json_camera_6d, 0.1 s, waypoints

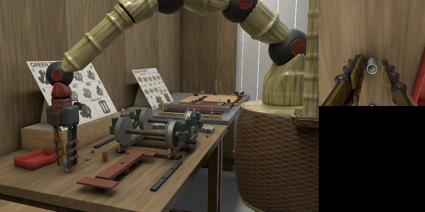R -304 176 983, 2 99 16, -94 -4 33, 32. Base. Camera 364, -1 -99 -16
{"arm": {"position": [-0.304, 0.176, 0.983], "rotation": [-0.332, 0.159, -0.930, -0.943, -0.039, 0.330], "gripper": 0.032}, "base": [0.000, 0.000, 0.000]}

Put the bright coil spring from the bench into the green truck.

{"arm": {"position": [-0.304, 0.174, 0.983], "rotation": [-0.336, 0.156, -0.929, -0.942, -0.039, 0.334], "gripper": 0.032}, "base": [0.000, -0.001, 0.000]}
